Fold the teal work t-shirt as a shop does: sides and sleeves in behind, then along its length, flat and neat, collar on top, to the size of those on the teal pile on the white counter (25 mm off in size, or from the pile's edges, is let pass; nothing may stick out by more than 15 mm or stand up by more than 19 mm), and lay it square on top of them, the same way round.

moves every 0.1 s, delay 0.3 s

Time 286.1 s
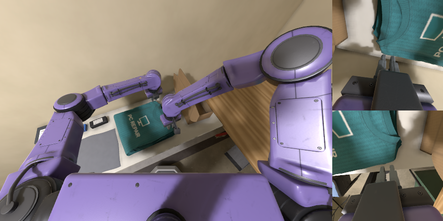C558 R506648313500600500589500545014e562533297 L479648364491598520411501455014e416586305 E500558

R510484483 L499479503
R507489488 L499486502501500501500
hold
hold
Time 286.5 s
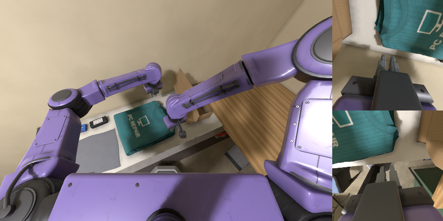C558 R510639305500600500589500545014e569525290 L479637365489597521411500455014e416580306 E500558

hold
hold
R496502497500500500540 L503503496499500499500
R491503494500500500540 L506505491
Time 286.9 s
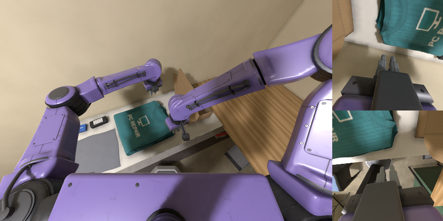C558 R511637303500600500589500545014e570524289 L479635365489597522411500455014e416578306 E500558

R487505491500500500540e486503505 L508508487498500499500e500507499
R484506490500500500519 L509510485498500499500
R483508489 L510512484497500498500
R482510489 L511513483497500498500
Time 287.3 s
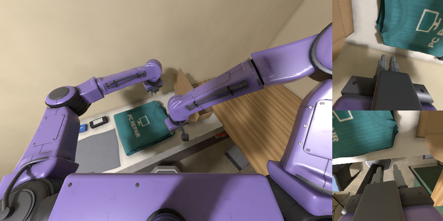C558 R510638302500600500589500545047e568524289 L479636364489597521411500455014e416579306 E500558

R481511488 L511514482496499498500
R480513488 L511515482496500498500
R480515488500499500500 L510516483496500498500
R480517488 L509517483496500498500
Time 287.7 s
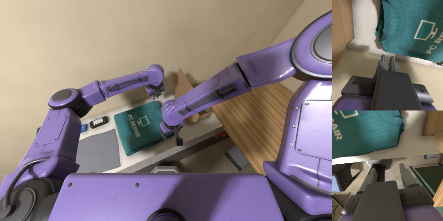C558 R505641299500600500589500545066e562525290 L483640359491598518411500455014e416581306 E500558

R480518489e473512505 L509518484496499498500e502512499
R480520489 L509519485496499497500
R481521490 L508519487496500497500
R483523491 L507519488496500498500
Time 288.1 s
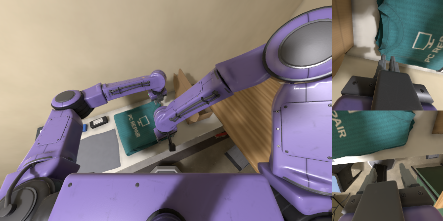C558 R498646295500600500589500546066e552527291 L486645353493599514411500455014e417583306 E500558

R484523492 L506519489496500498500
R485524492e479521506 L506519490496500498500
R485524493e486525510 L505519492496500498500
R487524494e491529513 L504518493496500498500
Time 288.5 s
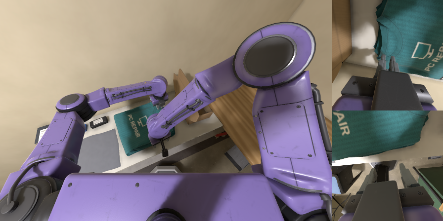C558 R491653291500600500589500546066e542531293 L489652348496599509411501454014e417587305 E500558

R488523495e493529512 L503517495496500498500
R490522497e496528512 L502515496497500498500
R491520497e497528511 L502514496497500498500
R493518497e500525510 L501512497
